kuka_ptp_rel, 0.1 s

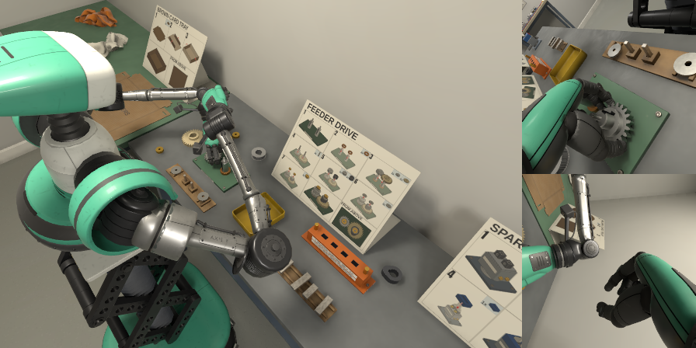R joints 56 44 -53 132 46 -45 -21, 441 39 289, 75 29 -60, -9 94 33, 10, tips 15 29 124, 15 64 125, 6 44 74, -10 41 66, -21 39 59. L joints 51 43 -58 94 97 -81 -78, 412 112 37, 2 -2 -100, 45 89 -1, 54, tips 16 -11 125, 25 -79 125, 5 -79 125, -10 -43 56, -22 -42 51. Torso joints 320. Base. Camera -29 -687 938, 43 51 -75, 76 -65 0

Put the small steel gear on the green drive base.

R: PTP_REL {A1 -0.50, A2 -0.29, A3 -0.71, A4 0.54, A5 3.80, A6 -2.86, A7 2.43}
R: GRIP(9.5)
L: GRIP(38.6)
